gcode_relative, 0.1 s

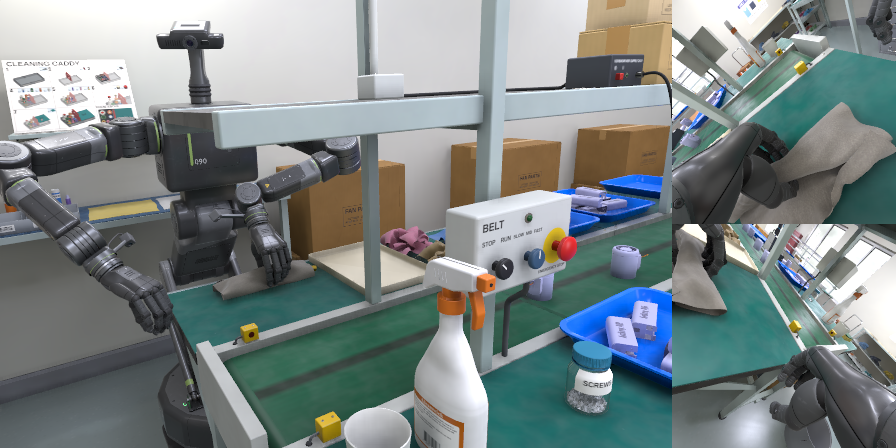R 528 -291 17, 11 11 -99, 73 66 16, 30, tips 15 24 124, 21 69 126, 4 69 125, -12 70 122, -28 72 109. L 441 -1 18, 7 1 -100, -100 0 -7, 33, tips 15 -22 124, 21 -71 126, 4 -70 125, -12 -67 122, -28 -67 109. Base. Camera 1483 -398 461, -83 48 -27, 51 86 -5

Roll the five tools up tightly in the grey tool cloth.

T2 G91 G1 X0.0 Y0.0 Z0.0 A0.0 B0.0 C0.0 S36.6
T2 M100 (thumb) 0.1 4.2 0.1
T2 M100 (index) 0.0 -4.6 0.5
T2 M100 (middle) 0.0 -4.5 0.4
T2 M100 (ring) -0.1 -3.7 0.7
T2 M100 (little) -0.1 -5.0 1.0
